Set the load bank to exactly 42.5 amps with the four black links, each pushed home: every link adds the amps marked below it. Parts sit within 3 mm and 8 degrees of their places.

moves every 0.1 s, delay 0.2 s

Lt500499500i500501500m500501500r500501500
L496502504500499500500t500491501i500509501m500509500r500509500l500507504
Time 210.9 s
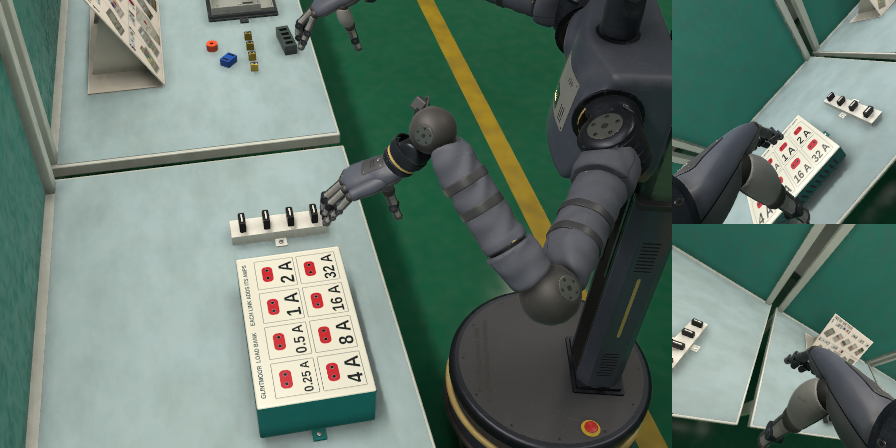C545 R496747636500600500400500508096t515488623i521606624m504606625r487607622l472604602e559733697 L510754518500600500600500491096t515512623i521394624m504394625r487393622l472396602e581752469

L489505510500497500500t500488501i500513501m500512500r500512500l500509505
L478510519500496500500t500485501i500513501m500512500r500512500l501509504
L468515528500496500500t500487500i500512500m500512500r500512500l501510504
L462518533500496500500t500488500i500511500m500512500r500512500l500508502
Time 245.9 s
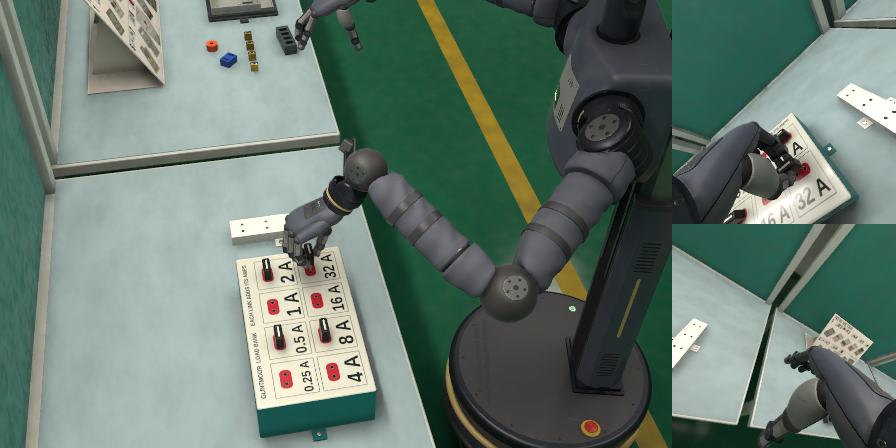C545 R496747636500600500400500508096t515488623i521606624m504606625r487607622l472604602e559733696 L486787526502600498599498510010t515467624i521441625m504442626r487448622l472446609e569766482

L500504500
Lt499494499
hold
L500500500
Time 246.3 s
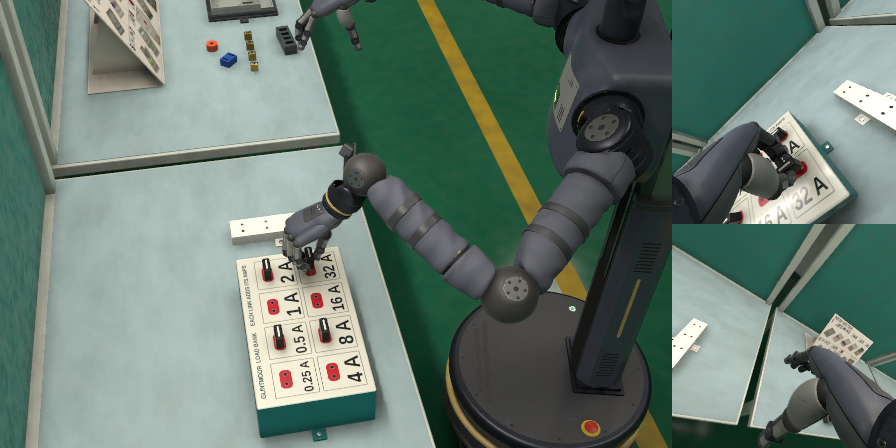C545 R496747636500600500400500508096t515488623i521606624m504606625r487607622l472604602e559733696 L486789526503600498600498509010t515467624i521441625m504443626r487448622l472446609e569767482

hold
L500501500t499489497i500505498m501505498
L500503500t501477491i499512495m501508496
L501506500t503464483i499519492m501512494
L501510501t504462480i499521491m501514494
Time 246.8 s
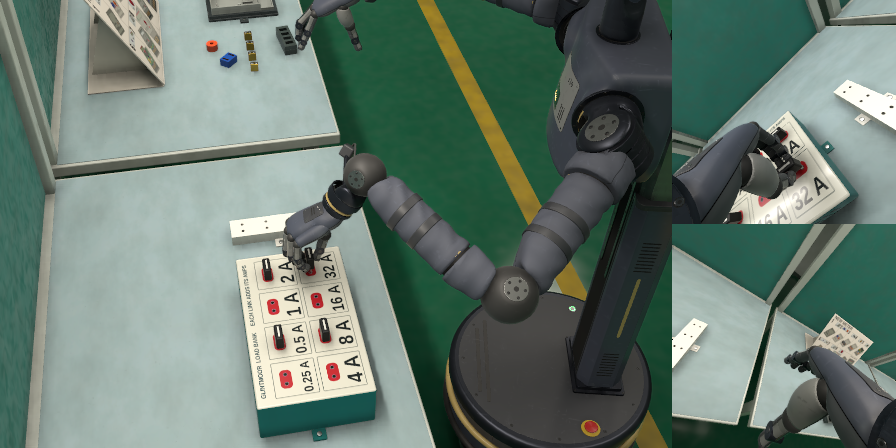C545 R496747636500600500400500508096t515488623i521606624m504606625r487607622l472604602e559733696 L486789526503600498600498509010t515467625i521441625m504443626r487448622l472446609e569767482

L501514501i499522490m501514493r500501500l500501500
L500515501m500515493
L500516501
L500517500
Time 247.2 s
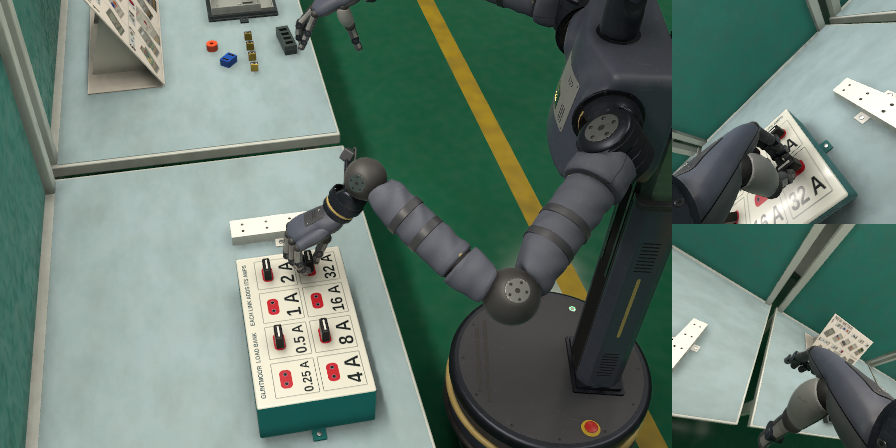C545 R496747636500600500400500508096t515488623i521606624m504606625r487607622l472604602e559733696 L486792526502600498600498509007t515464624i521441625m506442626r487448622l472446609e570768482

L500516500
L500517500t506462480i499521491m501513494
hold
hold
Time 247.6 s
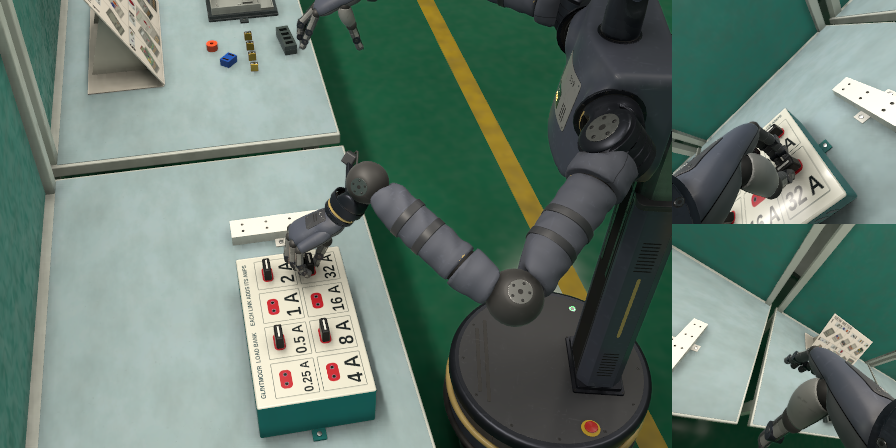C545 R497746636500600500400500508096t515488623i521606624m504606625r487607622l472604602e559733697 L486793526500600498600500509007t515464624i520442625m504443625r487448622l472447609e571769482

L499507499
L499499499
L499498499
hold
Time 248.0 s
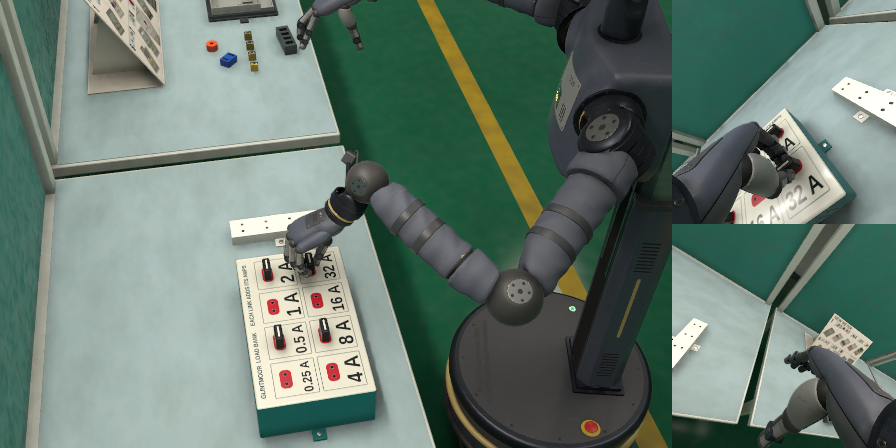C545 R496747636500600500400500508096t515488623i521606624m504606625r487607622l472604602e559734697 L486793526502600498600499509007t515464624i519441625m504442626r487448622l472447609e571769482

hold
hold
Lt504471487i501517493m501511495
L500500500t501489497i501506499m500504499
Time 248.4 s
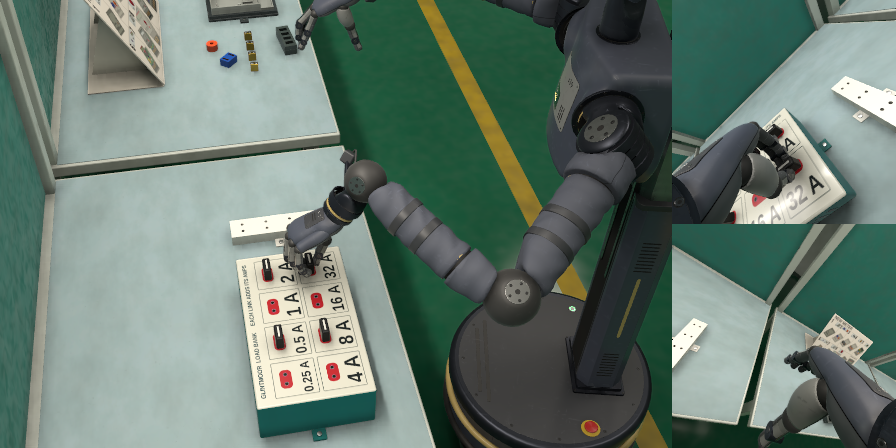C545 R496747636500600500400500508096t515488623i521606624m504606625r487607622l472604602e559733696 L486793526502600498600498509008t515465624i520441625m504442626r487448622l472447609e570769482

Lt500501500i500499500m500499500r500499500l500499500
L500501500t500502500i499498500m500498500r500497500l500497500
Lt500502499i499497499m500497499r500496500l500496500
L500499500t500503500i499496500m500496500r500495500l500495500
L500490500t500512500i500488500m500489500r500487500l500486500
L500478500t500518500i501481500m500485499r500476500l500479501
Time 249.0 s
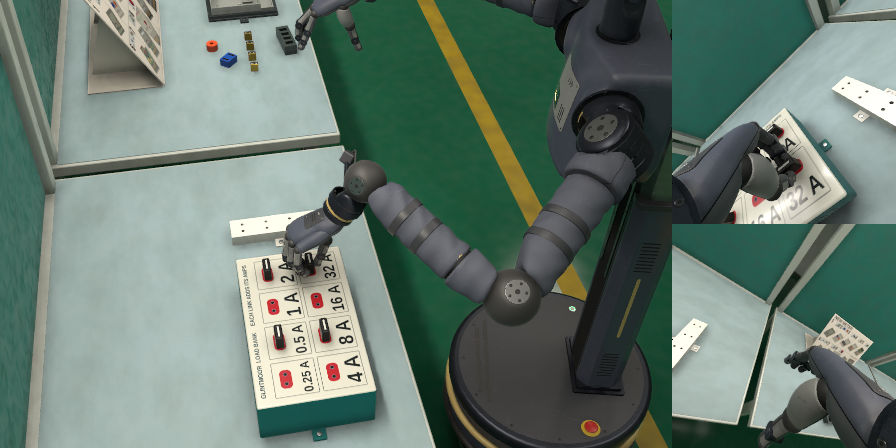C545 R496747636500600500400500508096t515488623i521606624m504606625r487607622l472604602e559733696 L486793526503600498600498509014t515468624i519438625m504439626r487445622l472443609e570769482

L502468501t500516500i502486500m500485499e493485499
L504463501t500509500m500490500l501487499
L508460500t500503500r500495500
L511461501r500498500
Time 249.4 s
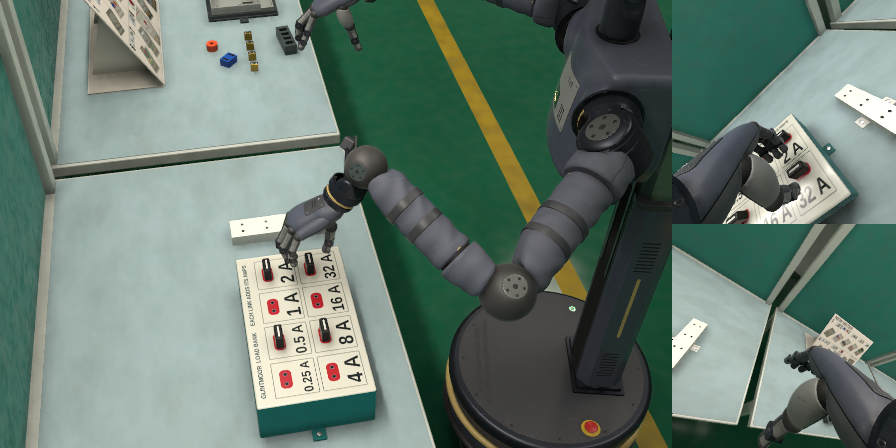C545 R496747636500600500400500508096t515488623i521606624m504606625r487607622l472604602e559733696 L487783526502600498600498509049t515485624i520420625m504422625r487422622l472422610e568765482

L510471501l500499500
L507481501
L504492501
hold
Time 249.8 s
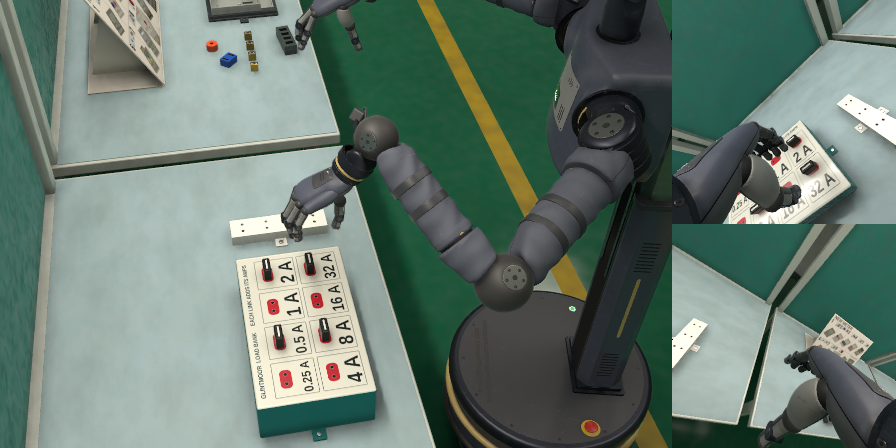C545 R496747636500600500400500508096t515488623i521606624m504606625r487607622l472604602e559733697 L491769526502600498600498509052t515487624i521420625m504420626r487419622l473417609e566759482

L500500500
hold
hold
hold
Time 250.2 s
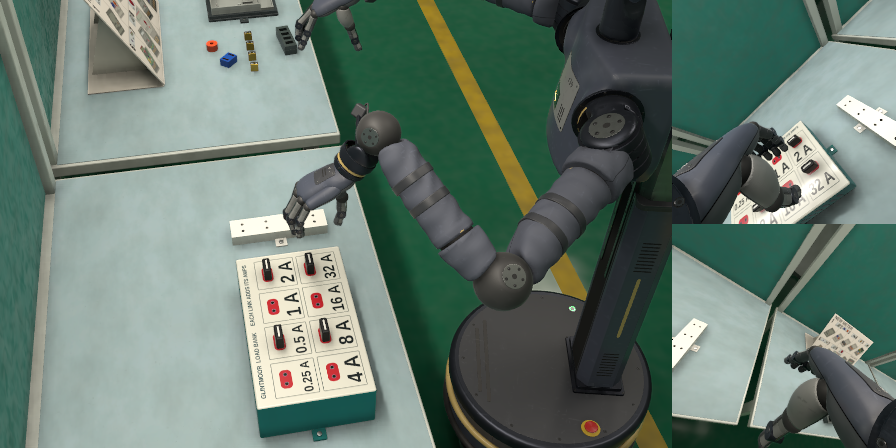C545 R496747636500600500400500508096t515488623i521606624m504606625r487607622l472604602e559733697 L491767526503600498600498509052t515487624i521420625m504420626r487419622l473417609e566759482

hold
hold
hold
hold
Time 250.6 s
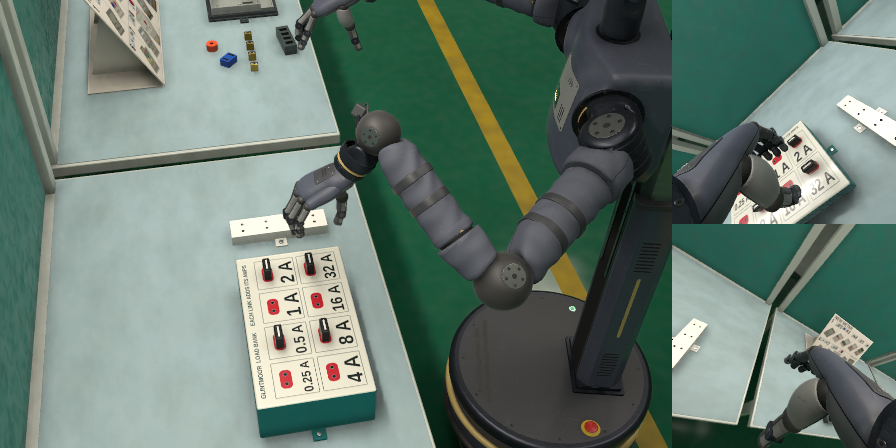C545 R496747636500600500400500508096t515488623i521606624m504606625r487607622l472604602e559733697 L491767526503600498600498509052t515487624i521420625m504420626r487419622l473417609e565759482

done
